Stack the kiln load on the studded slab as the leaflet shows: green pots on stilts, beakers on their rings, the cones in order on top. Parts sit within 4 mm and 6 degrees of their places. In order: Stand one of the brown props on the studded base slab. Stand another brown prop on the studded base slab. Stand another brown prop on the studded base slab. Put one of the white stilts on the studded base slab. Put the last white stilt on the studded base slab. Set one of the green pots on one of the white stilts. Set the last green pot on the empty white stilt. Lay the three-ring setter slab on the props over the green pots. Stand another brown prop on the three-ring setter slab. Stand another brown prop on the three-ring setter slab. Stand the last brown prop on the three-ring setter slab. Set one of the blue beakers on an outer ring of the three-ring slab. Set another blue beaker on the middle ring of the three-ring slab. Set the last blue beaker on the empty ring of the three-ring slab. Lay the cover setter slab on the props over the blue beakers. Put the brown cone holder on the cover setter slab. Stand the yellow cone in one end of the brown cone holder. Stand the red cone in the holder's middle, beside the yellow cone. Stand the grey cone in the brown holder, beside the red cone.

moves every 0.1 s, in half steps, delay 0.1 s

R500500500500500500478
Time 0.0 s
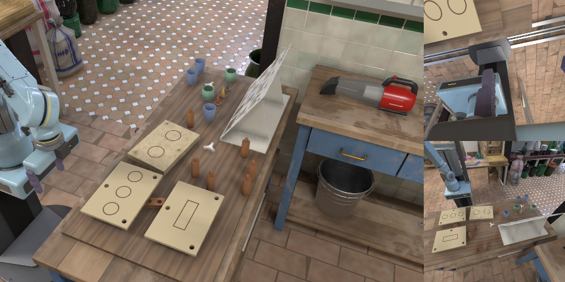C543 R409688418500600499464500407072e350604462

R509500504500496500500
R525500514500492500500
R547506525500486500500
R566516536500482500500
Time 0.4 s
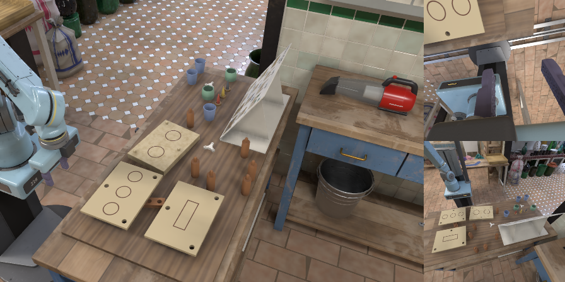C543 R415688421500600499470500405050e353605461

R579526541500478500500
R586532545500474500500
R586534545500474500500
R586536547500474500500
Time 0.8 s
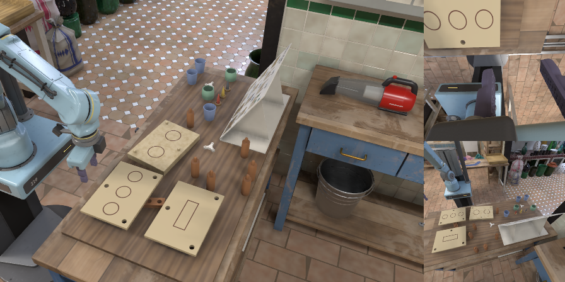C543 R433695430500600500488500401050e364610455

R586536547500474498500
R588536547500474498500
R584536546500474500500
R584538546500474500500
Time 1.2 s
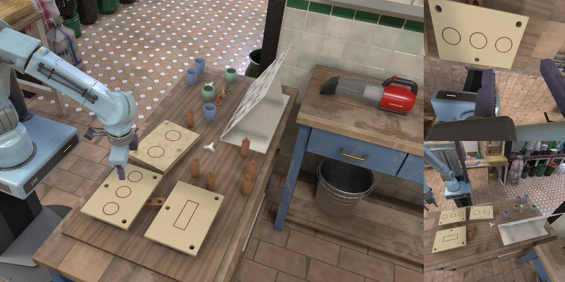C543 R452702440500600500508500400050e379618451

R584538544500474500500
R582538544500476500500
R584538544500476498500
R586538545500474498500
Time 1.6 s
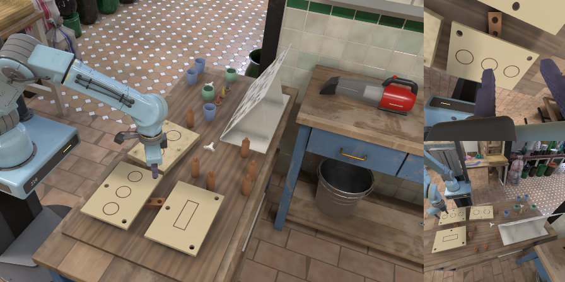C543 R470710450500600500527500404050e396629451

R584540544500474500500e572566509
R582540544500474500500
R582540544500474498500
R584542546500474498500
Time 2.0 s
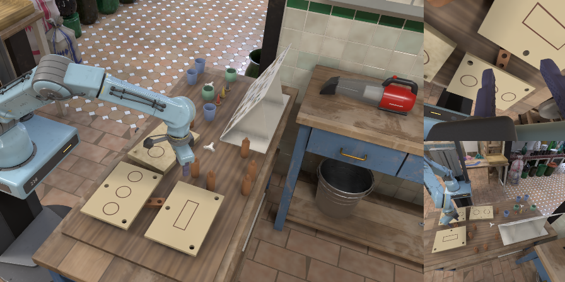C543 R489719460500600500546500411050e412644455

R580542543498474500500
R573542538498476500500
R559538530500482498500
R541532520500486498500
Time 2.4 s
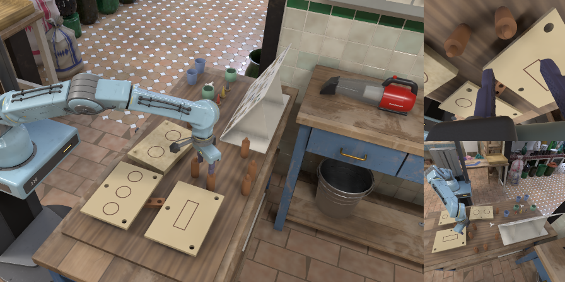C543 R505728468500600500561500420050e425663464

R520520511500492500500
hold
hold
R500498498
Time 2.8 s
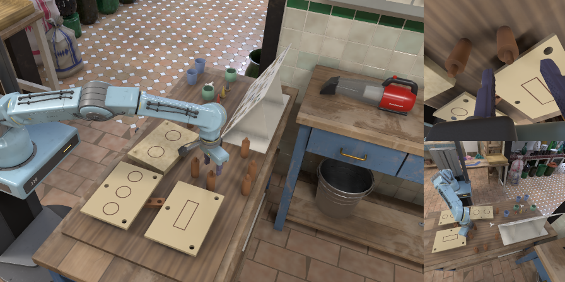C543 R508730469500600500563500423050e428667466

hold
hold
R500514500
R502534500
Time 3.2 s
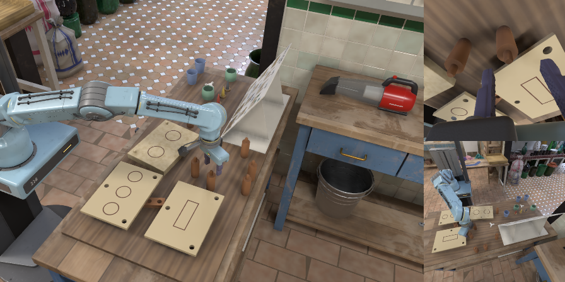C543 R508731469500600500563500423050e428668466

R504550501500500498500
R502558500500500498489
R500554498
R503538497
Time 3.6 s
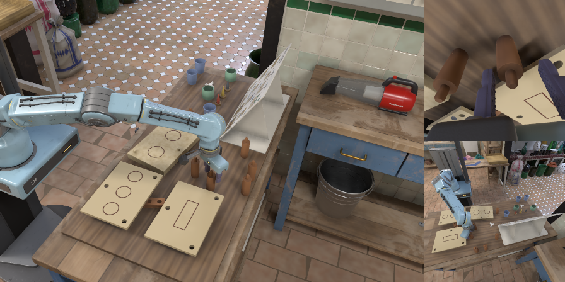C543 R508743469500600500563500423039e429673465

R501520496
hold
hold
R502498500500500500485
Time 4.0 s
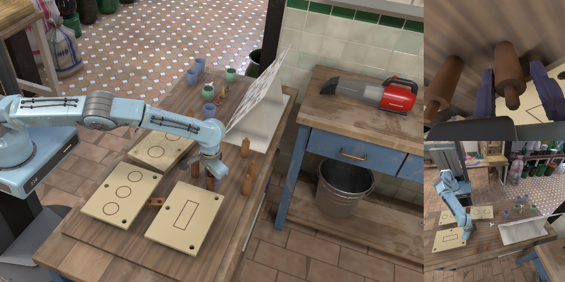C543 R508746469501600500563500423039e430675464

hold
hold
hold
hold
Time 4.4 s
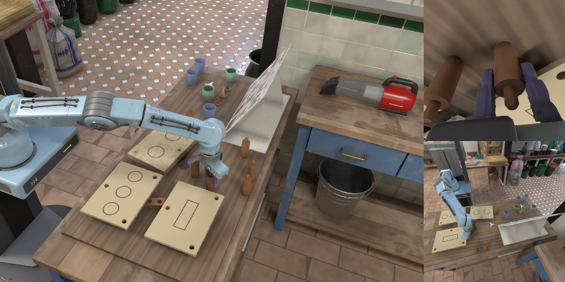C543 R509745469501600500563500423029e430675465

hold
R499482504500502500492
R501466515500506500500
R503464548500510500500
R504472581500514500500
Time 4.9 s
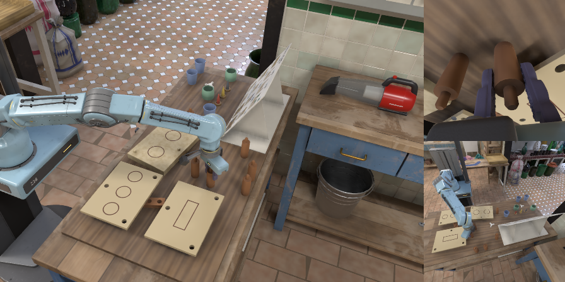C543 R509740474501600501560500420029e430672468

R502476599500518500500
R495476601500520500500e505488550
R477480597500520500500
R457478589500520500500
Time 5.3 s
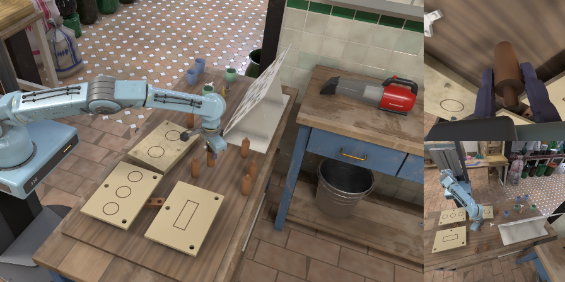C543 R507736495501600500548500412029e429667478

R433476569500520500500
R419480549500518500500
R409482536502518500500
R411488531501518502500
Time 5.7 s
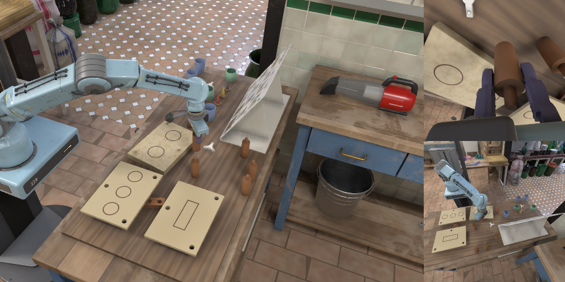C543 R490731508501600500534500406029e421649479

R433502521500514502500
R456512512500510500500
R478510505
hold
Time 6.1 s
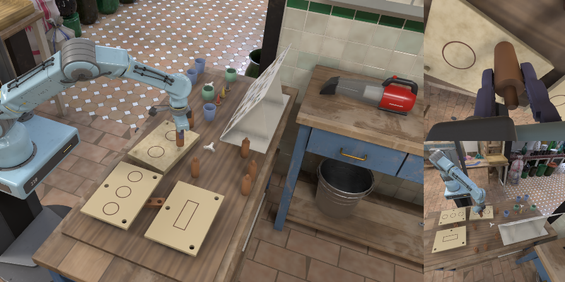C543 R479733511501600501527500404029e416642479

hold
hold
R499514498
R497524497
R499526498
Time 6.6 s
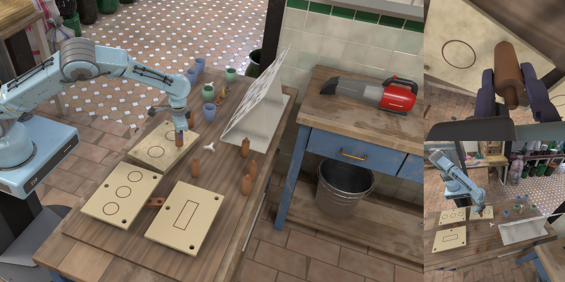C543 R479735511501600501527500404029e417643479

R498520500
R498518500
R500516500
hold
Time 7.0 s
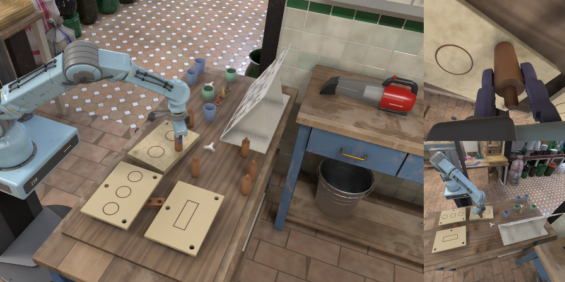C543 R479739510501600501527500404029e418645479

hold
R500504500500500500513
hold
hold
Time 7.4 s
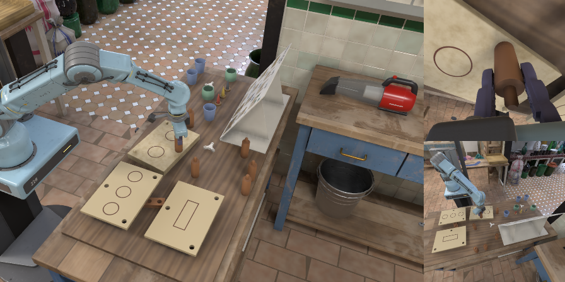C543 R479740510501600500527500404032e418645479

hold
hold
hold
R500486502500500500508
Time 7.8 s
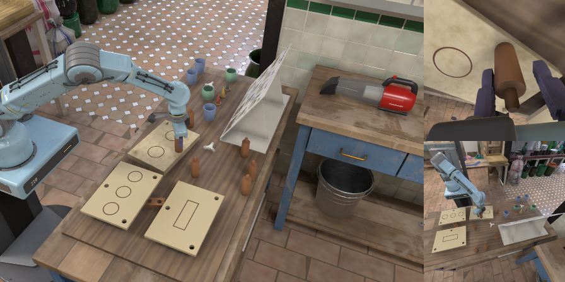C543 R479740510501600500527500404042e418645479

R499472506
R499450506
R502436499
R513440478
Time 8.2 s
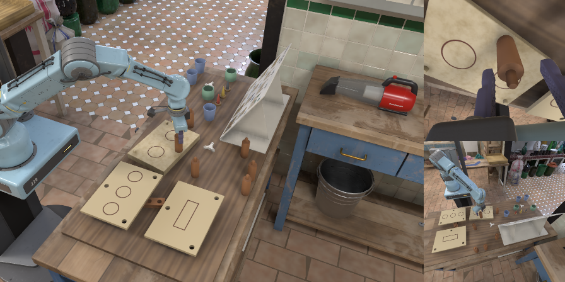C543 R479730511501600500527500404050e415640480

R528456457e498500475
R542482434
R552502420
R552512418
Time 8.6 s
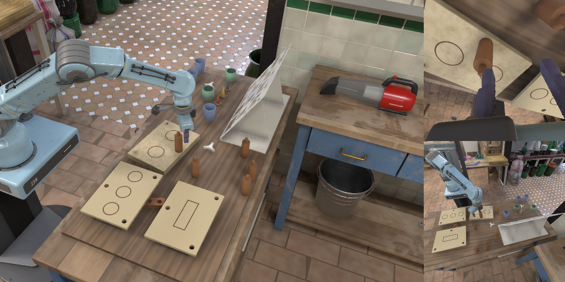C543 R487725498501600500527500404050e416643473

R548520425
R533524448
R519524470500502500500
R509514488
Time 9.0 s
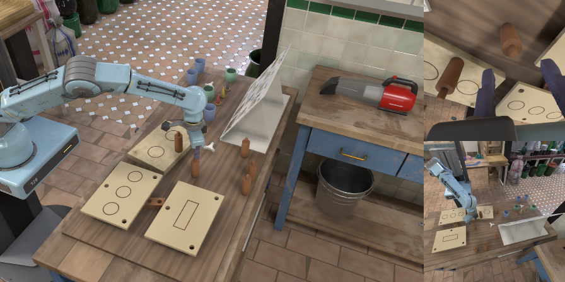C543 R495729486500600501527500404050e420651469

hold
R500500500498500500500
hold
R500502500
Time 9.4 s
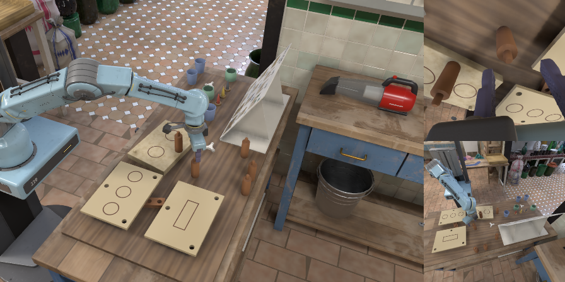C543 R495730486501600500526500404050e421652469

R500514500
R500528500
R500544500
R500552500500500500489
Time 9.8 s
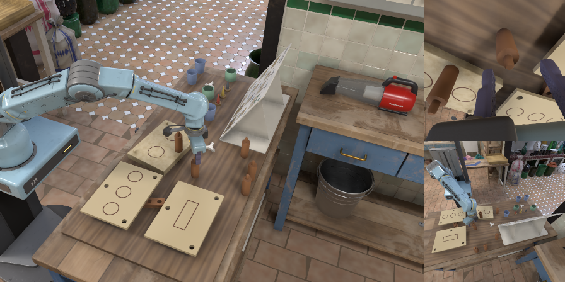C543 R495736485501600500526500404050e422654469

R500548500
R500536498
R501528496
R501520496
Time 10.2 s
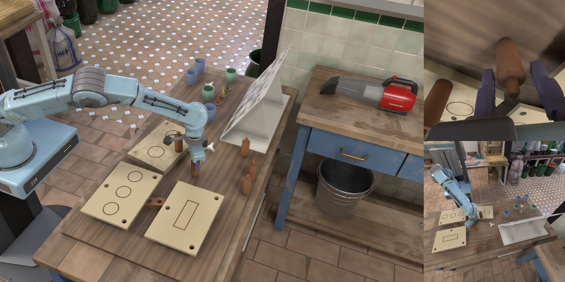C543 R496744485501600500526500404039e424659468

R500510498
hold
R500500500500500500485
hold
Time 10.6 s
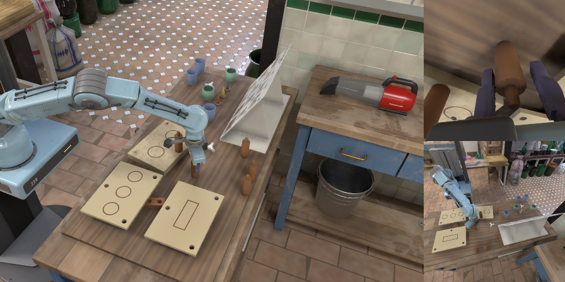C543 R496746485501600500526500404039e425659468

hold
hold
hold
hold
R500500500500500500492
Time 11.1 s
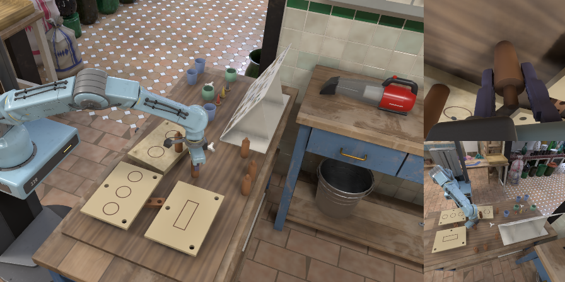C543 R496746485501600500526500404029e425659468

hold
hold
R500484500
R498466501
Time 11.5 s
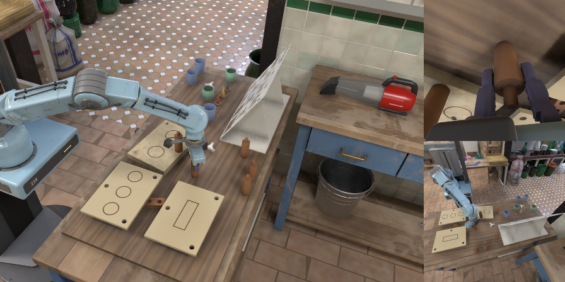C543 R496744485500600500526500404029e424659468

R480450508
R457448517
R433458523e457430490
R417472530
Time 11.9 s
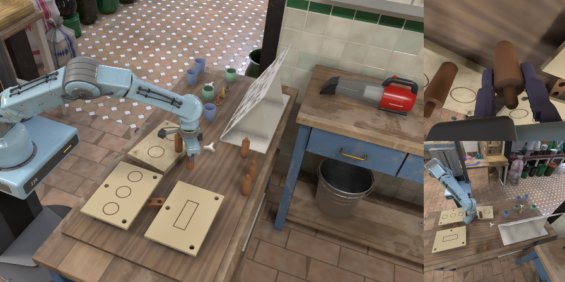C543 R487735488501600500526499404029e418647468

R410482533
R407486536
R410490534
R410490534
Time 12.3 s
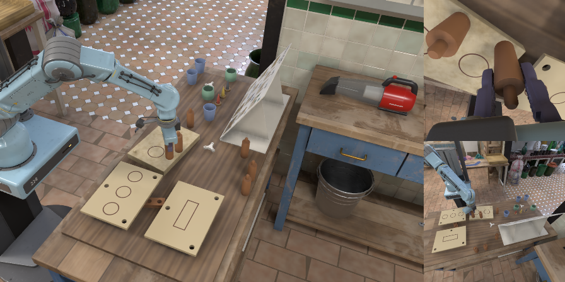C543 R467732495501600499526499404029e407633469

R410492534
R410494534
R415498531
R421502529
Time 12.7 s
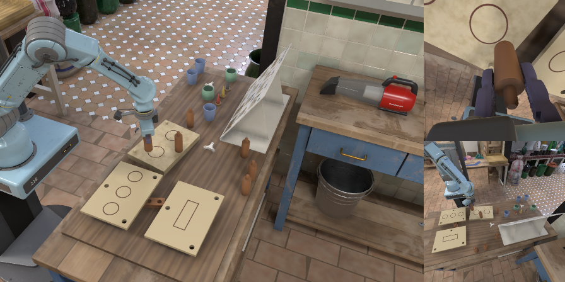C543 R447731503501600499526499404029e398623474

R444508520
R466512513
R484508507
hold
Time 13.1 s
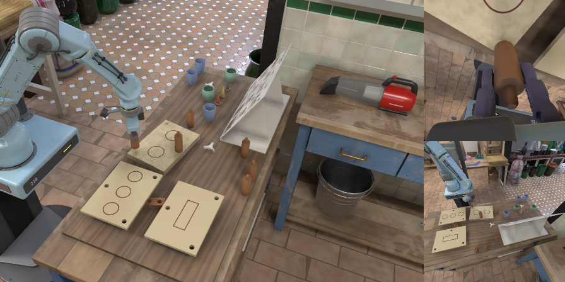C543 R438733506501600499526499404029e395620477

R500500500
R500500500
R500502500
R499512498e508508492
R497524497e514514493
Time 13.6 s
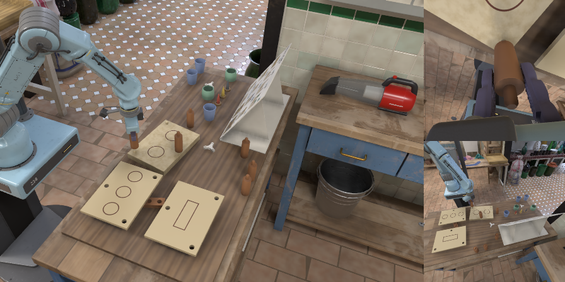C543 R438734506501600499526499404029e396621476

R499526498e515512499
R500520500e513510505
R500516500
R498516500
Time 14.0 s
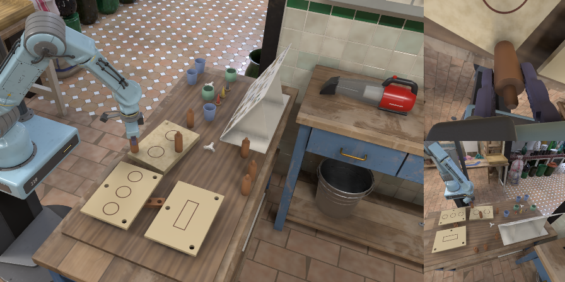C543 R438739506500600499526499404029e399624476

R500510500
hold
hold
R500500500
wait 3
R500500500500500500513
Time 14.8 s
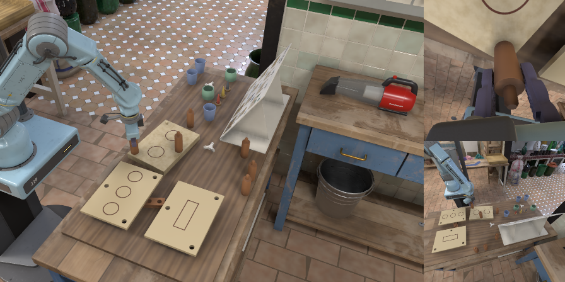C543 R438740506501600499526499404029e399624477

hold
hold
hold
hold
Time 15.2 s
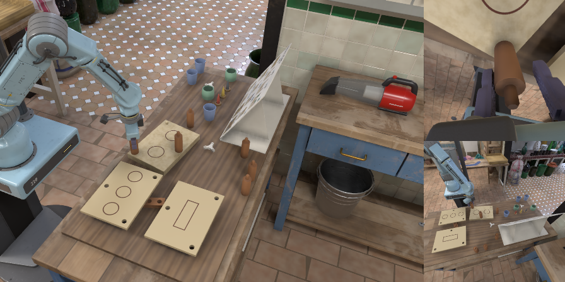C543 R438740506501600499526499404042e399624477

hold
R499488504500500500508
R499474506
R499450504
R505434505
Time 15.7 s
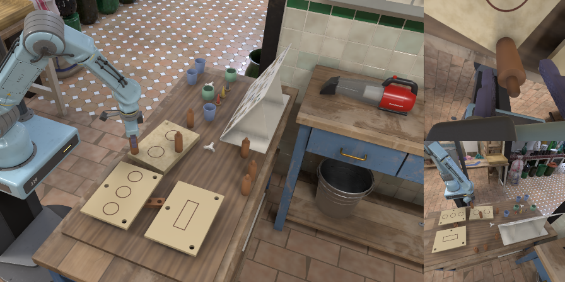C543 R438734506501600499526499404050e395621476

R523440524
R545460543
R562484560
R572496570
